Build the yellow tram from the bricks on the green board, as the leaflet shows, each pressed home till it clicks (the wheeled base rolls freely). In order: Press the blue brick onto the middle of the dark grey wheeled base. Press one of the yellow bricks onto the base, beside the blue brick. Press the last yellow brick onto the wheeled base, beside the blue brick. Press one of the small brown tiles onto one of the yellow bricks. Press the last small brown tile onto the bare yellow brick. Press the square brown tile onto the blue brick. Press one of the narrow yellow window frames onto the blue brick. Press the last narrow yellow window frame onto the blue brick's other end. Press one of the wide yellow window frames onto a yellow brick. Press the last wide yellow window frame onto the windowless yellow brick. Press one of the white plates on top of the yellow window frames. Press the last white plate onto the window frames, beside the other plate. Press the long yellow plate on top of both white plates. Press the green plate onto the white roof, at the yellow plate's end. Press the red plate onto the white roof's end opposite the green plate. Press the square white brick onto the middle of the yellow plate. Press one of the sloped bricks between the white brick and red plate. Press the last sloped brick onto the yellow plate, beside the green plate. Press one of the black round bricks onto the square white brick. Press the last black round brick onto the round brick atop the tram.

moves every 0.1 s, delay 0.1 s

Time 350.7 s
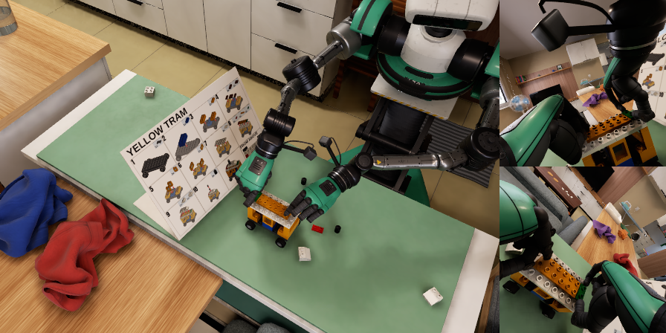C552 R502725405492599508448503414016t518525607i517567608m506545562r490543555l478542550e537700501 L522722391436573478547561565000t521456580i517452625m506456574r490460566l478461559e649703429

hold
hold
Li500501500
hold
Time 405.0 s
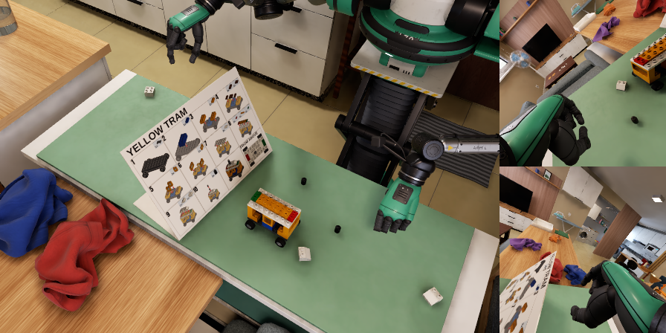C552 R451666476482593468418468453026t515518624i515576626m506543575r490540566l479539560e513678565 L579718382500600500553500585000t518463606i518443608m507456574r491460566l479461559e678663407

R477534531506510497500e512507509
R477535530505510497500e512506509
R477535530504510497500
R477535530504510497500
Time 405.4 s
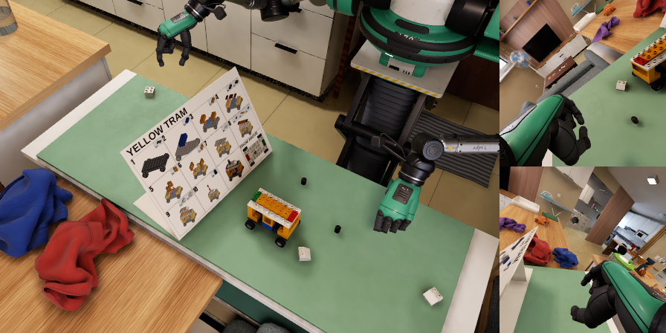C552 R440681490482596478410475463026t515518624i515576626m506543575r490540566l479539560e519681568 L578718381500600500553500585000t518463606i518443608m507456574r491460566l479461559e678663407

R477535531505510497500
R477535531504510497500
R477535530504510496500
R477534530504509496500
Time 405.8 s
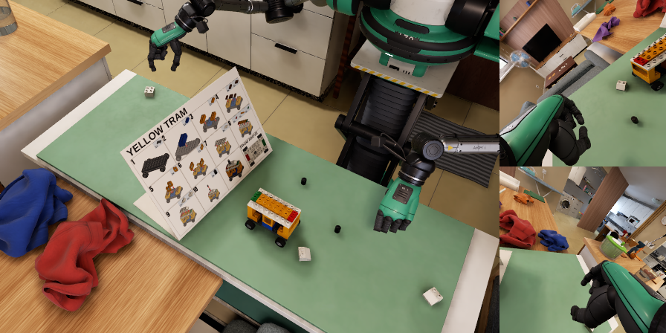C552 R430697504485598486405482476026t515518624i515576626m506543575r490540566l479539560e521683568 L578718382500600500553500585000t518463606i518443608m507456574r491460566l479461559e678663407

R477534530504509496500
R478535531503510496500e496498499
R477534531503510496500
R477535531503510496500
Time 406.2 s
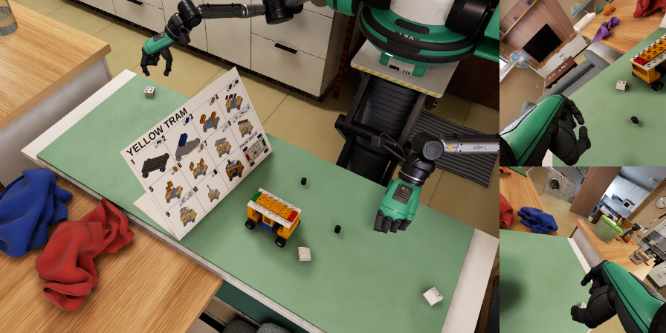C552 R420712517490599493401490489026t515518624i515576626m506543575r490540566l479539560e519683568 L578718382500600500553500585000t518463606i518443608m507456574r491460566l479461559e678664407

R477535530503510496500
R478535529503510496500
R481533525503509496500
R485531520502507497500
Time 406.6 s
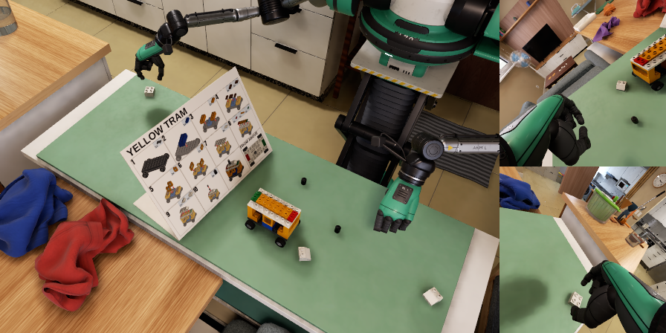C552 R411728530497600498400497503026t515518624i515576626m506543575r490540566l479539560e515681563 L578718382500600500553500585000t518463606i518443608m507456574r491460566l479461559e678664407

R490526512501505498500
R496519505
R499509501501501500500
hold
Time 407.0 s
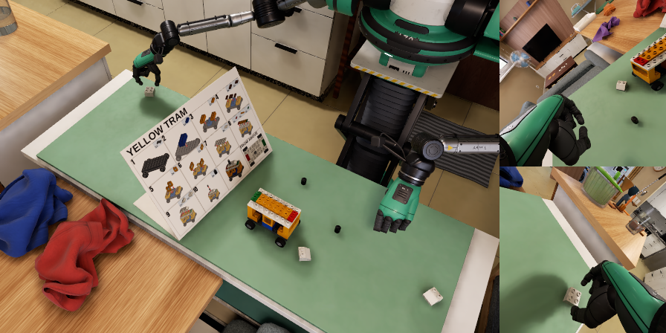C552 R408738535500600500400500509026t515518624i515576626m506543575r490540566l479539560e513682559 L578718381500600500553500585000t518463606i518443608m507456574r491460566l479461559e678664407

hold
hold
hold
R498505501500498500500
